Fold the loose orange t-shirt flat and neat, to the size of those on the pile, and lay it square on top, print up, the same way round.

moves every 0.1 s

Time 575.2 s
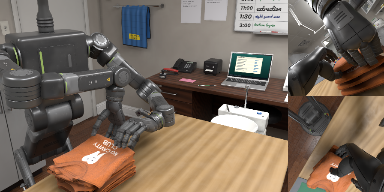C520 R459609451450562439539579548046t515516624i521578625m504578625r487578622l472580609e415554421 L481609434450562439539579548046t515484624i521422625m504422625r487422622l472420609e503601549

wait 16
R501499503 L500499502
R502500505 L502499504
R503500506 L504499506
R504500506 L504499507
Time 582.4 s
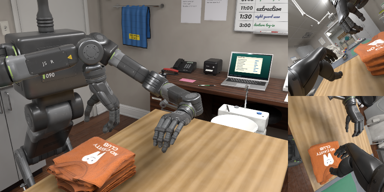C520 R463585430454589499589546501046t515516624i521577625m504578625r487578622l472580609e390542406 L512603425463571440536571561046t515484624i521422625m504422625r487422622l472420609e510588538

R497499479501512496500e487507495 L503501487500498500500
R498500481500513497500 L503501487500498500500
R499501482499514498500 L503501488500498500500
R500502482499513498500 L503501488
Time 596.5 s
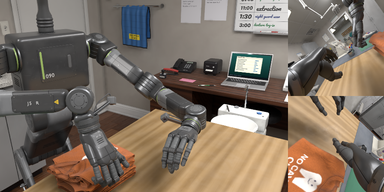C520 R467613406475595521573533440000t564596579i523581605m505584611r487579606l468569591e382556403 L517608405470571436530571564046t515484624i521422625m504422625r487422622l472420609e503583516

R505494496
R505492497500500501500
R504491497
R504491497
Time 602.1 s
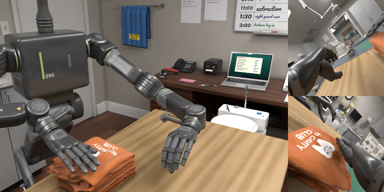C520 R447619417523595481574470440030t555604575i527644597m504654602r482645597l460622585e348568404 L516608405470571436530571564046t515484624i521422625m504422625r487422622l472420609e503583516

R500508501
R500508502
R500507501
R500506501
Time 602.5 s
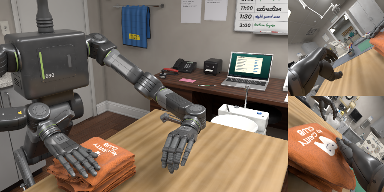C520 R447622418523595481574470440030t555604575i527644597m504654602r482645597l460622585e348570404 L516608405470571436530571564046t515484624i521422625m504422625r487422622l472420609e503583516

R500504501
hold
hold
hold
R500500501
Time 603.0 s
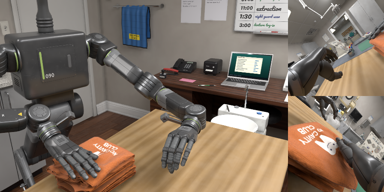C520 R447624418523595481574470440030t555604575i527644597m504654602r482645597l460622585e348571405 L516608405470571436530571564046t515484624i521422625m504422625r487422622l472420609e503583516

R499501501
R499503502
R499503502
R499503502
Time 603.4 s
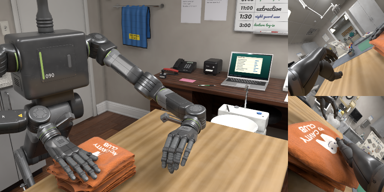C520 R447625418523595481574470440030t555604575i527644597m504654602r482645597l460622585e348571405 L516608405470571436530571564046t515484624i521422625m504422625r487422622l472420609e503583516

R499502501
R499502501
R500502501
R500503501
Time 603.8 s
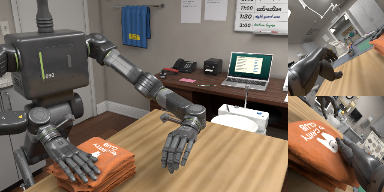C520 R447626418523595481574470440030t555604575i527644597m504654602r482645597l460622585e348572405 L516608405470571436530571564046t515484624i521422625m504422625r487422622l472420609e503583516

R499503502
R499503502
R499503502i500499500
R499503501m500499500
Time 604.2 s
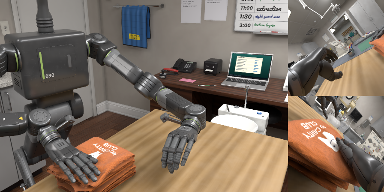C520 R447628418524595481574469440030t555604575i527644596m504654601r482645597l460622585e348573405 L516608406470571436530571564046t515484624i521422625m504422625r487422622l472420609e503583516

hold
R499501501500501500500i500499501m500499501
R499501501t500500499
R500501501
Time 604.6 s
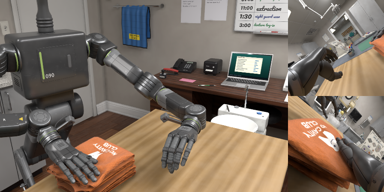C520 R447628418524595480574469440030t555604574i527644595m505654601r482645597l460622585e348573406 L516608406470571436530571564046t515484624i521422625m504422625r487422622l472420609e503583516

Ri500498502r500499501
Rt501500500i500498503m500498502
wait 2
Ri499498502
Rm499499501
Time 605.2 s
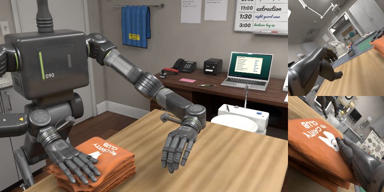C520 R447628418524595480574469440029t556604574i527643597m505653602r483645598l460622585e348574406 L516608406470571436530571564046t515484624i521422625m504422625r487422622l472420609e503583516

Lt500501500l500499500
R499498500 L500498503t500506500i500494500m500494500r500494500l501496500
R500493500 L501496507501499499500t500512500i500488500m500488500r500488500l500489499
R501489500t500500501 L502494511502498499500t500516500i500484500m500484500r500484500l500486498
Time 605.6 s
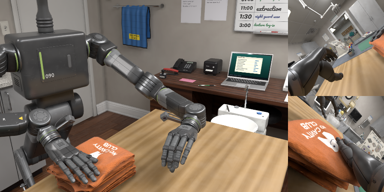C520 R447627418524595480574469440029t556604574i526643597m504653602r483645598l460622585e348573405 L517607407471572437530570565062t515492625i521414625m504414625r487414622l472413609e504584518

R502486500i500499502 L501493513502498499500t500518500i500483500m500482500r500483500l500485496e511500520
R501484500i500501500m500501500 L501493514502498499500t500518499i500484499m500482500r500484500l500487494
R501483500t501500500 L501493515503498499500r500491500l500491495
R500482500500499500500t500500499i500501499 L501493516503498499500i500494499r500493499
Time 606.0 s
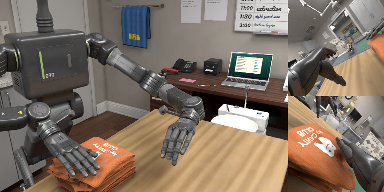C520 R447621418524595480574469440030t557603575i526643597m504654602r483644598l460622585e348570405 L518605412474575439529567569096t515511623i521395625m504395626r487396622l473400605e508584526

R499481499500498501500i500502498m501501499 L500491517503498499500
R497480499501497501500t497501500m501502498 L500491517503497499500l499496498
R496479499501497502500t494502500 L500490518504497499500
R494479498501497502500t496502500 L500491519504497499500
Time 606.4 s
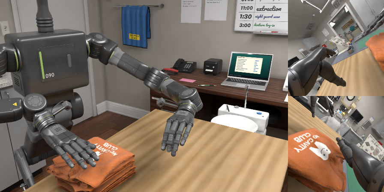C520 R446614417523596482576471442030t554604574i527645596m505654601r483644598l460622585e346566404 L518603418477577441527563572096t515512623i521395625m504394626r487393621l472397603e512583535

R493478497501497502500t501499500i500499500e488481497 L500489519504498498500
R491478496502496501500t503499500 L500490520504497498500
R489478496502496502500i500499501 L499489520504497498500
R488478496502496502500 L498489520504497499500
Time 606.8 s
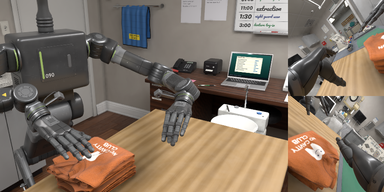C520 R442605415521597486580475446030t555604574i526644596m505654601r483644598l460622585e341559404 L518599427482582445526558578096t515512623i521395625m504394626r487393621l472396602e517579545

R488477496501497502500 L498489520504497499500
R488478496501497502500 L498489520504497499500
R487480496502496502500 L497489520504497498500
R487480496502495502500 L496488519505497498500e508479519
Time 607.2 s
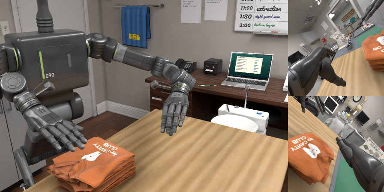C520 R437597413519598489584478450030t556604574i526644597m505654601r483644598l460622585e333553405 L517595435486585449523553582096t515512623i521395625m504394626r487393621l472396602e520573554

R487481496501495502500 L496489519505497499500
R486481497501495502500 L496488519505496499500
R485482496501495502500 L495489519506496499500
R485482496501494502500 L495488519505496499500
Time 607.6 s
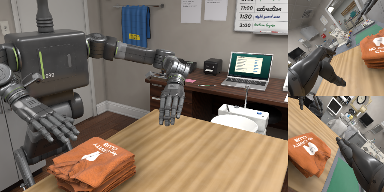C520 R433590412517598491587481455030t555604574i526644597m505654601r483644598l460622585e326549408 L516591442490588455520547586096t515512623i521395625m504394626r487393621l472396602e522565561

R484484496501494503500 L494489519505497499500
R484484497501495503500 L494489519505497499500
R483484497501495502500 L493489518505497499500
R483485496501495502500 L493490517505497500500
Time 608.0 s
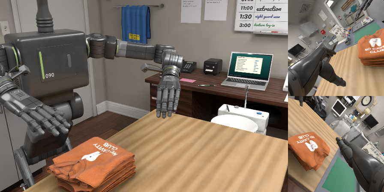C520 R425584410514599494591485463030t555604574i526644597m505654601r483644598l460622585e319546411 L514587450493592461516540590096t515512623i521395625m504394626r487393621l472396602e523559567

R483486496501495502500 L493490516505497500500
R483488496501495503500 L493490515505497499500
R484488497501496502500 L493490515505497499500
R484489497501496502500 L493491515505497499500
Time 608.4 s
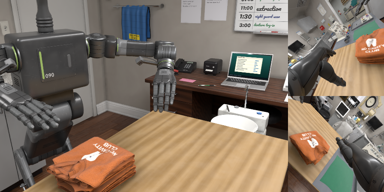C520 R419579409511599496594488468030t555604574i526644597m505654601r483644598l460622585e313545415 L511583456495594467512533594096t515512623i521395625m504394626r487393621l472396602e523556571

R485490497501496502500 L493491514504497499500
R486491497501496502500 L493492512503498499500
R486491497500497502500 L494492511503498500500e499492506
R487492498500497502500 L495493510503498500500e500491506
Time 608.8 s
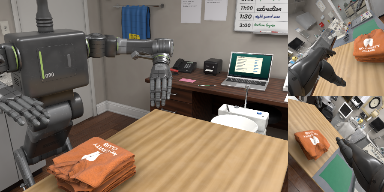C520 R412575407509600497596491473030t555604574i526644597m505654601r483644598l460622585e309545419 L508580461497596472509529595096t515512623i521395625m504394626r487393621l472396602e523553574

R489493498501497501500 L495494509503498500500
R492496499501498501500 L496497507
hold
L500499501501500500500
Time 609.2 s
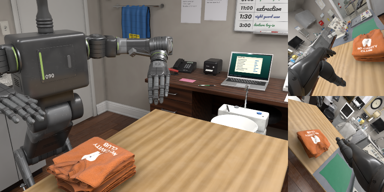C520 R410574407508600498597492476030t555604574i526644597m505654601r483644598l460622585e307545420 L507579463498596474507527596096t515512623i521395625m504394626r487393621l472396602e523551576

hold
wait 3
R500500500
L501500501
hold
